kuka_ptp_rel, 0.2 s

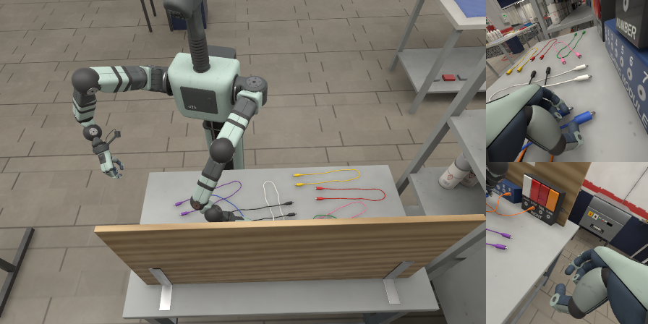R joints 128 18 -44 120 -68 -1 -40, 404 -290 154, -11 41 -91, 97 26 0, 10, tips 14 24 91, 15 55 92, 5 37 63, -9 34 56. L joints 91 -8 17 62 71 -26 120, 514 287 23, 36 35 -86, 70 -71 0, 9, tips 15 -24 91, 14 -55 92, 5 -36 62, -9 -34 56. Torso joints 830. Base. Camera 1008 412 1247, -57 -16 -81, -23 97 -3

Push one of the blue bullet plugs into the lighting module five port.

R: GRIP(10.0)
L: PTP_REL {A1 0.00, A2 0.63, A3 -0.54, A4 -0.99, A5 -1.05, A6 -1.39, A7 -2.72}
L: GRIP(5.0)
L: SET_thumb({thumb_x -0.1, thumb_y -3.0, thumb_z -1.0})
L: SET_index({index_x 1.0, index_y 4.1, index_z -1.2})
L: SET_ring({ring_x -0.5, ring_y 0.1, ring_z -0.9})
